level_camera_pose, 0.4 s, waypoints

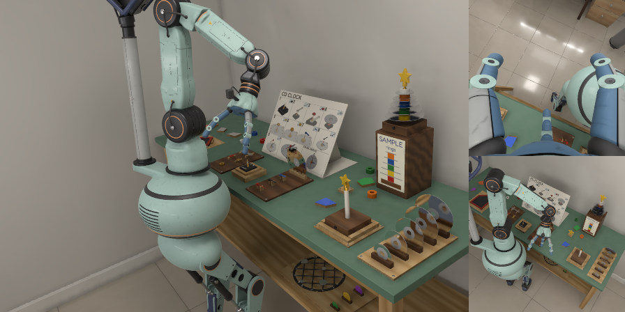R -68 425 1122, -42 75 -50, -51 26 82, 142, tips 0 -82 147, 71 41 147, -71 41 147. Base. Camera 742, -6 39 92, 99 15 0
R483606530458575450449526582142t500500500i500500500m500500500 B500500500

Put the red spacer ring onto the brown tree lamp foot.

R504619557484589457466536587142
